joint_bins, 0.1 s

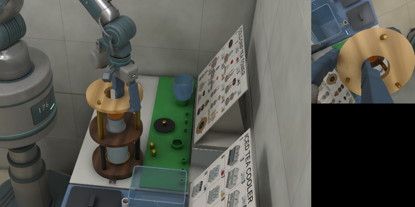R joints 7 22 109 0 49 -75, 526 -64 308, -1 0 -100, -92 39 1, 60. Torso joints 238. Base. Camera 1070 -1076 1213, -30 72 -63, 92 40 2

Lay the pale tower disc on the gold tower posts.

128 128 128 128 128 128 199 128 128 128 128
